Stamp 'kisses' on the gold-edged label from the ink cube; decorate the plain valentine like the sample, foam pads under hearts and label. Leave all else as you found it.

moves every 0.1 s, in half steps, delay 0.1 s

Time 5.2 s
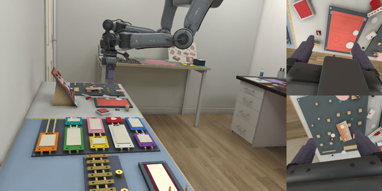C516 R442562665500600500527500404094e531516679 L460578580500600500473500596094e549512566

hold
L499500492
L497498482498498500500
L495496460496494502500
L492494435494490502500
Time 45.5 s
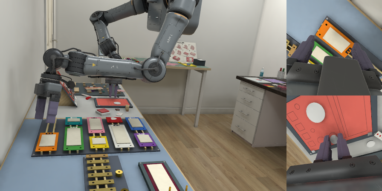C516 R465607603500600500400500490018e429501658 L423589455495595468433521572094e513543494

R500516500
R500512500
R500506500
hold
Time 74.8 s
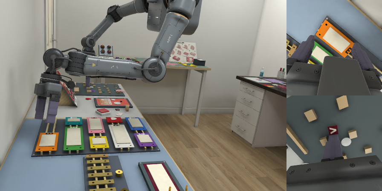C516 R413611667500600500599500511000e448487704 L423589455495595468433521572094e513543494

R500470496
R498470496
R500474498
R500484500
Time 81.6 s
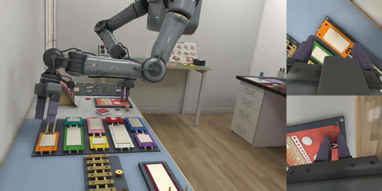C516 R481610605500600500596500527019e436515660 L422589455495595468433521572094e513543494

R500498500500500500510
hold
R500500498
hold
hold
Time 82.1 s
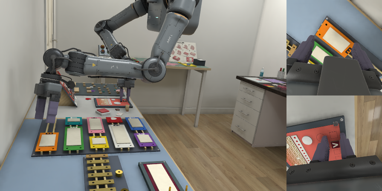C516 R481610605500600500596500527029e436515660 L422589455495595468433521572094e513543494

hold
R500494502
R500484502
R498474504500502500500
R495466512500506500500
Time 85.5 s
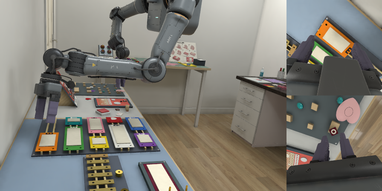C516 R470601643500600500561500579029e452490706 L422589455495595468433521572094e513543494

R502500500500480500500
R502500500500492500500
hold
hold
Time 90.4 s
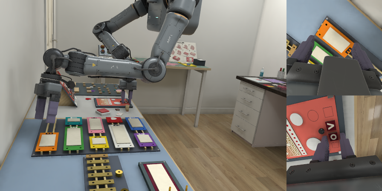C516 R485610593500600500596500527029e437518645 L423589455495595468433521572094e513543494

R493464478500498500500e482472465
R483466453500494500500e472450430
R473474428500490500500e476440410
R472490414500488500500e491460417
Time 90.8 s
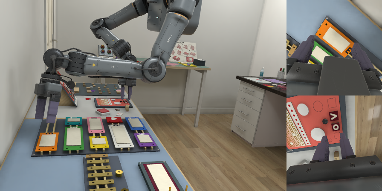C516 R484604590500600500596500529029e433511637 L423589455495595468433521572094e513543494

R472510412500488500500e508486434
R476516430500492498500
R485512455500494500500
R491506479
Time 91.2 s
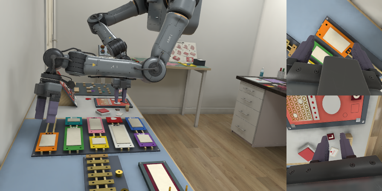C516 R477603570500600500593500537029e433506622 L423589454495595468433521572094e513543494

R498502494
hold
hold
hold
hold
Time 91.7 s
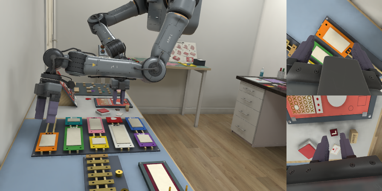C516 R476604567500600500592500538029e434506620 L422589455495595468433521572094e513543494

R498516500
R498530500
R500534500
R500530500
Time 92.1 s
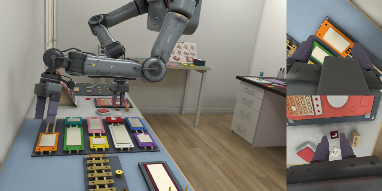C516 R475608567500600500592500538029e435508621 L422589455495595468433521572094e513543494

R500522500
R500514500
hold
hold
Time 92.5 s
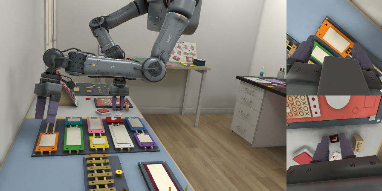C516 R476613567500600500592500538029e436511621 L422589455495595468433521572094e513543494

R500500500
hold
R500500500500500500486
R500500500
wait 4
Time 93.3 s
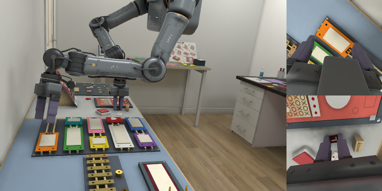C516 R476613567500600500592500538019e436511621 L422589455495595468433521572094e513543494

R500498500500500500494
R500490500
R500478502
R505468510500502500500
R513462523500504498500
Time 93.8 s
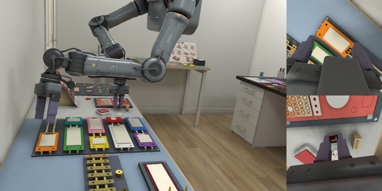C516 R476609567499600500592501538019e436510621 L422589455495595468433521572094e513543494

R521460543500508498500e484484523
R530462562502510500500
R535484572502510500500
R534510568500510500500
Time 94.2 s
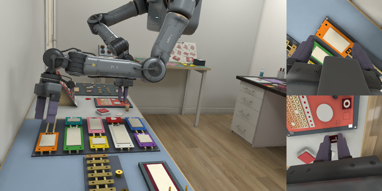C516 R481601578500600500595500532019e432507626 L422589455495595468433521572094e513543494

R527526552500508500500
R516532531
R507530512500502500500
R502524504
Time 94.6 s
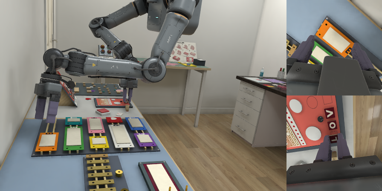C516 R486606588500600500596500528019e433511634 L422589455495595468433521572094e513543494

R500518500
R500512500
hold
hold
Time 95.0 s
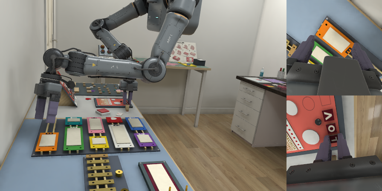C516 R486610588500600500596500527019e435513635 L422589455495595468433521572094e513543494

hold
R498500500500500500510
hold
hold
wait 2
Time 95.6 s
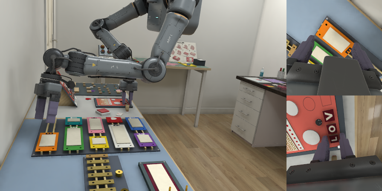C516 R486610588500600500596500527027e435513635 L422589455495595468433521572094e513543494

hold
R500494500
R500484500
R494474502
R486466505500502500500e484472503
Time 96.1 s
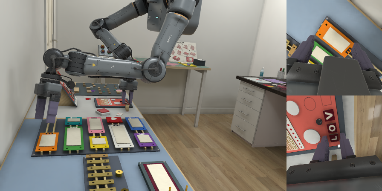C516 R486609588500600500596500527029e434513635 L423589455495595468433521572094e513543494

R465466512500504500500
R443472520500504500500
R420482529500506500500
R401492536500508500500
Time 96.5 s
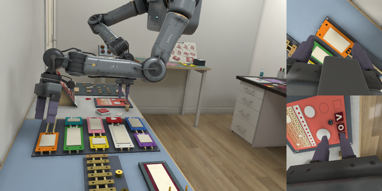C516 R478602591500600500597500525029e430505640 L422589455495595468433521572094e513543494

R393498539500510500500
R391500541500510500500
R391500541500510500500e498460566
R389500539500510500500e499460554
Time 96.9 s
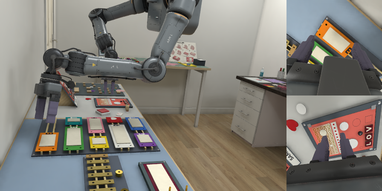C516 R455601599500600500598500518029e427497659 L422589455495595468433521572094e513543494

R389500539500508500500
R391500539500508500500
R391500541500510500500
R391500541500510500500
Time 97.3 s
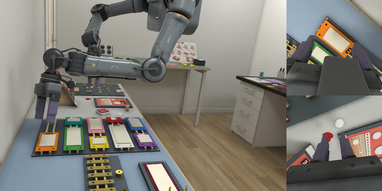C516 R431601608500600500599500512029e428490669 L422589455495595468433521572094e513543494

R397502535500508500500e499486508
R412508530500508502500e496490496
R434510524500506502500
R459510515500504500500
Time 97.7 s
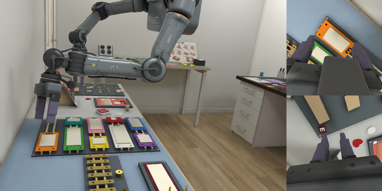C516 R408602616500600500600500505029e428487672 L422589455495595468433521572094e513543494

R479508509
hold
hold
hold
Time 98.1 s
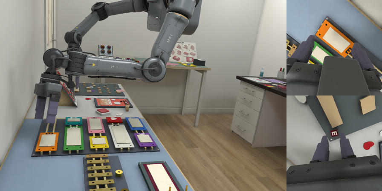C516 R402603619500600500600500503029e428487671 L422589455495595468433521572094e513543494

R500500500
R500508500
R500520500500496500500
R500530500
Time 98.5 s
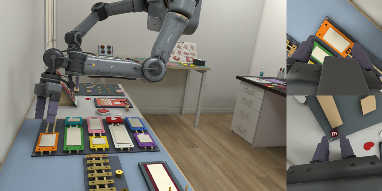C516 R402604619500600500600500503029e428488671 L422589455495595468433521572094e513543494

R500532498
R500526500
R500518500
R500510500
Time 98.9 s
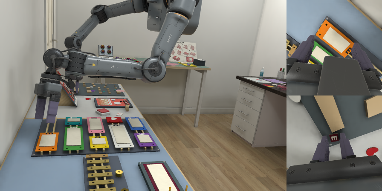C516 R402610618500600500600500505029e428492668 L423589455495595468433521572094e513543494

hold
hold
hold
R500500500500500500486
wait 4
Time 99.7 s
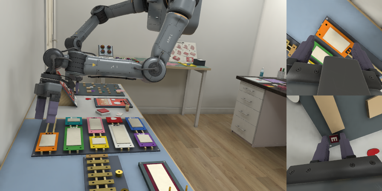C516 R403611618500600500600500505022e428492668 L422589455495595468433521572094e513543494

hold
R500494500
R500484500500500500494
R502472500500496500500
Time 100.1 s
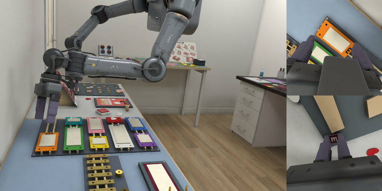C516 R403610618500600500600500505019e428492668 L423589455495595468433521572094e513543494

R508466501500490500500
R516464499500478500500
R528466496500464500500
R538476494500452500500e496472506
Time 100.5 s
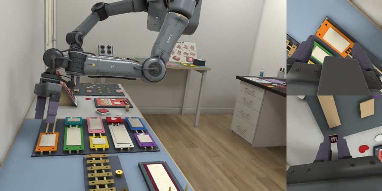C516 R405603618500600500598500517019e428488671 L422589455495595468433521572094e513543494

R549490493500440500500
R555498492500434500500
R557502494500432500500
R555502492500432500500
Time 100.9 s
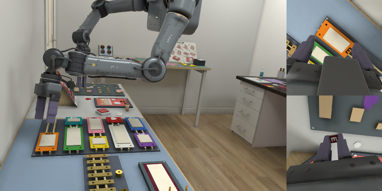C516 R415601617500600500584500554019e427483672 L422589455495595468433521572094e513543494

R555500492500434500500e500504498
R555500494500434500500e502508500
R555500494500432500500e500504498
R555500494500432500500e502510500
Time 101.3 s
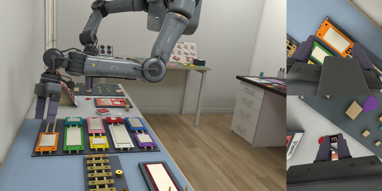C516 R427601615500600500546500589019e427483672 L423589455495595468433521572094e513543494

R553500491500432500500e502514498
R555500494500432500500e501510492
R555500494500434500500e502516494
R555500492500434500500e503520490
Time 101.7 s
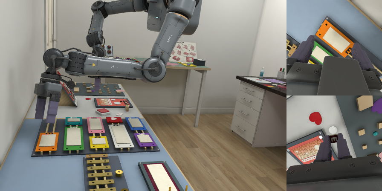C516 R439601614500600500494500600019e427485671 L423589455495595468433521572094e513543494

R555500492500432500500
R553500491500432500500e499514484
R553500493500432498500e503522488
R557500494500432498500
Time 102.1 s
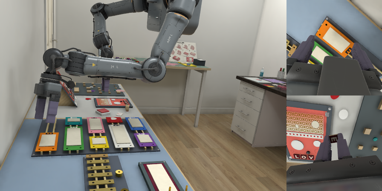C516 R453601612500600500440500580019e427489669 L422589455495595468433521572094e513543494

R555500494500432500500
R555500492500434500500e503526478
R555500492500432500500e503528478
R555502494500432500500
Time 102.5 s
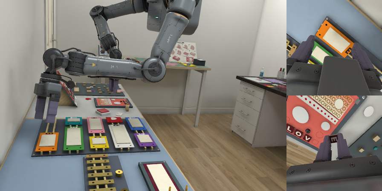C516 R465601610500600500408500539019e427493664 L422589455495595468433521572094e513543494

R553500493500432500500
R551504493500438500500e508532472
R544512495500448500500e513540483
R534522496500460500500
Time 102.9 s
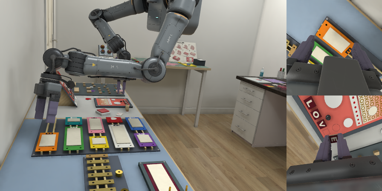C516 R476602609500600500400500491019e428499657 L422589455495595468433521572094e513543494

R518530497500474500500e511526489
R510532499500486500500e516530507
R504528500e517528517
R500520500e513520515
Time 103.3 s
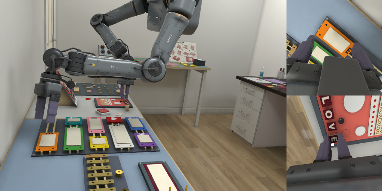C516 R480607608500600500404500473019e430506655 L422589455495595468433521572094e513543494

R498514500
hold
R500502500
hold
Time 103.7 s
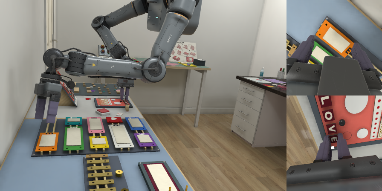C516 R480610608500600500404500473019e432508657 L422589455495595468433521572094e513543494

hold
R500500500500500500514
hold
hold
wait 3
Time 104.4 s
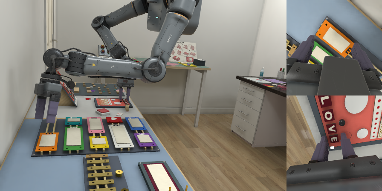C516 R480611608500600500404500473033e432508657 L422589455495595468433521572094e513543494

R500498500
R500490500
R500478502
R499468510500506500500
R499464520500514500500
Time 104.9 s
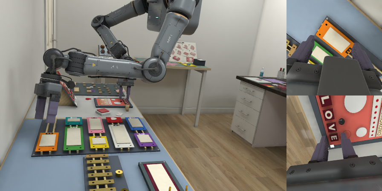C516 R480608608500600500404500473033e432507657 L422589455495595468433521572094e513543494

R495468540500524500500
R494478560500536500500
R493488578500548500500
R492496590500556500500e557480642
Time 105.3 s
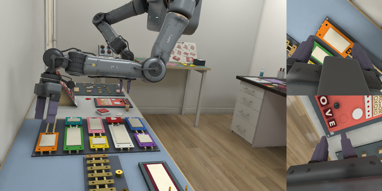C516 R479601617500600500400500491033e432503669 L422589454495595468433521572094e513543494

R492500596500560500500e578474651
R492500598500560500500e587458640
R490500594498558504500e610452633
R488502593495558508500
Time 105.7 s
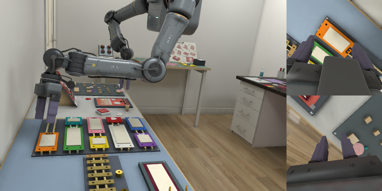C516 R478601637500600500407500536033e447496700 L423589455495595468433521572094e513543494

R490502594491560513500
R486500589489558521500
R483500583486552527500
R481500577482548529500
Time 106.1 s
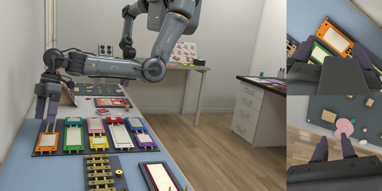C516 R475601657489599496432495573033e474482722 L422589455495595468433521572094e513543495

R483502571480544529500
R486512567480540527500
R486516555482532523500
R492514536487522515500
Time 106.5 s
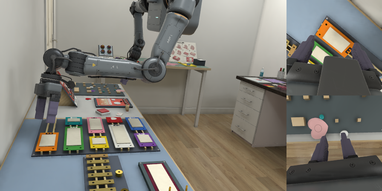C516 R472601672470595491459495591033e484475726 L423589455495595468433521572094e513543494

R497508518491512509500
R498504506
hold
hold
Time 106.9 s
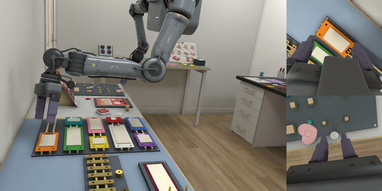C516 R470604679458590488473500596033e483477726 L422589455495595468433521572094e513543494

R496512496
R490524493
R486530493
R488528497e492524493
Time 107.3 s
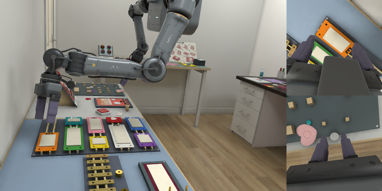C516 R469607679458590488472500596033e481480725 L423589455495595468433521572094e513543494

R492520497
R496512498
hold
hold
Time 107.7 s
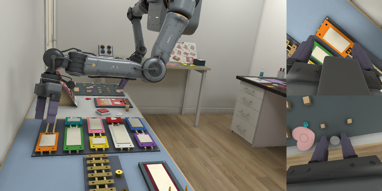C516 R467611678458590488473500596033e480484724 L423589455495595468433521572094e513543494

hold
R502502500500502500484
hold
hold
hold
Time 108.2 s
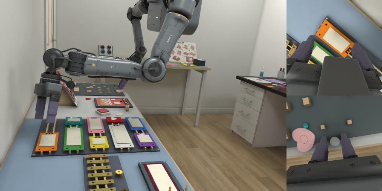C516 R467611678458590489473500596033e480484724 L422589455495595468433521572094e513543494

hold
hold
R498500502
hold
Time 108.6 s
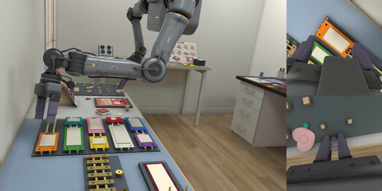C516 R467611678458590488473500596019e480484724 L422589455495595468433521572094e513543494

R498500500500500500497
R500500500
hold
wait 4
R500490500
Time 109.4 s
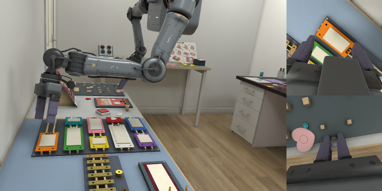C516 R467611678458590489473500596018e480484724 L422589455495595468433521572094e513543494

R500478498
R501468490502498496500
R502464474503498490500
R505464452505498482500
